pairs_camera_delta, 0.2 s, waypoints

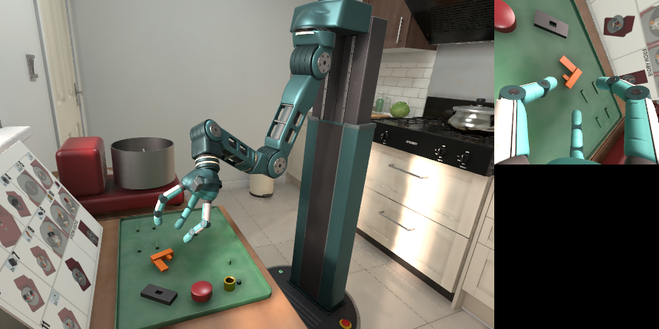R -172 150 696, -52 85 -6, -76 -43 49, 72, tips 0 -44 152, 38 22 152, -39 22 153. Base. Camera 445, 4 -95 -31

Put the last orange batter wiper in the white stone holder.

position x=+5 y=+8 z=+8 rotation rx=+0.3 ry=-12.3 rz=+2.4 grip=+1 thumb thumb_x=+0 thumb_y=-1 thumb_z=+0 index index_x=+0 index_y=+0 index_z=+0 middle middle_x=+0 middle_y=+0 middle_z=+0 | base forward=+0 left=+0 turn_left=-0.1
